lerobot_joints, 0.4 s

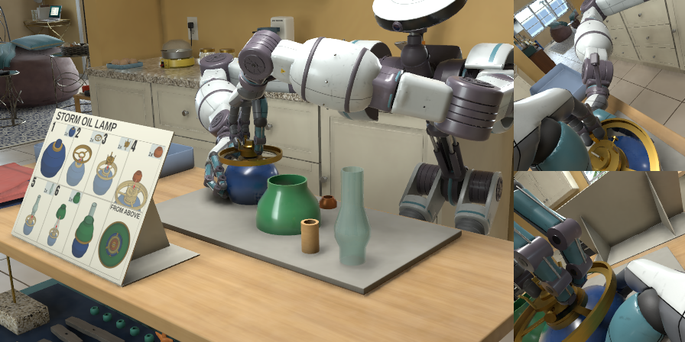R joints 2 92 21 133 -142 14 -60, 642 -239 915, 23 86 -44, 97 -26 1, 119, tips 22 -19 149, 30 134 152, 6 125 155. L joints 131 12 -76 87 118 -76 -42, 645 -219 1013, 0 0 -100, 47 88 0, 65, tips 22 -16 153, 33 -101 154, 9 -101 155. Torso joints 274. Camera 1973 731 1418, -79 -55 -28, -56 82 -4
{"right_j1.pos": 2.1, "right_j2.pos": 91.7, "right_j3.pos": 20.7, "right_j4.pos": 133.3, "right_j5.pos": -142.4, "right_j6.pos": 13.7, "right_j7.pos": -60.2, "right_grip.pos": 100, "right_thumb_x.pos": 21.6, "right_thumb_y.pos": -19.0, "right_thumb_z.pos": 149.0, "right_index_x.pos": 30.4, "right_index_y.pos": 134.2, "right_index_z.pos": 151.9, "right_middle_x.pos": 5.8, "right_middle_y.pos": 125.1, "right_middle_z.pos": 154.8, "left_j1.pos": 130.5, "left_j2.pos": 12.2, "left_j3.pos": -76.5, "left_j4.pos": 86.7, "left_j5.pos": 117.7, "left_j6.pos": -76.5, "left_j7.pos": -42.3, "left_grip.pos": 54, "left_thumb_x.pos": 21.8, "left_thumb_y.pos": -16.2, "left_thumb_z.pos": 153.3, "left_index_x.pos": 33.4, "left_index_y.pos": -101.3, "left_index_z.pos": 154.5, "left_middle_x.pos": 8.7, "left_middle_y.pos": -101.1, "left_middle_z.pos": 154.6, "t1.pos": 273.8}

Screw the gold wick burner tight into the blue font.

{"right_j1.pos": 4.6, "right_j2.pos": 92.2, "right_j3.pos": 18.0, "right_j4.pos": 133.1, "right_j5.pos": -141.9, "right_j6.pos": 13.5, "right_j7.pos": -60.1, "right_grip.pos": 95, "right_thumb_x.pos": 22.7, "right_thumb_y.pos": 1.6, "right_thumb_z.pos": 153.1, "right_index_x.pos": 28.4, "right_index_y.pos": 111.9, "right_index_z.pos": 158.1, "right_middle_x.pos": 6.5, "right_middle_y.pos": 119.0, "right_middle_z.pos": 155.0, "left_j1.pos": 139.1, "left_j2.pos": 18.4, "left_j3.pos": -85.0, "left_j4.pos": 99.8, "left_j5.pos": 102.2, "left_j6.pos": -59.5, "left_j7.pos": 1.8, "left_grip.pos": 54, "left_thumb_x.pos": 21.3, "left_thumb_y.pos": -15.9, "left_thumb_z.pos": 153.3, "left_index_x.pos": 33.8, "left_index_y.pos": -100.1, "left_index_z.pos": 154.8, "left_middle_x.pos": 8.7, "left_middle_y.pos": -100.8, "left_middle_z.pos": 154.6, "t1.pos": 273.6}
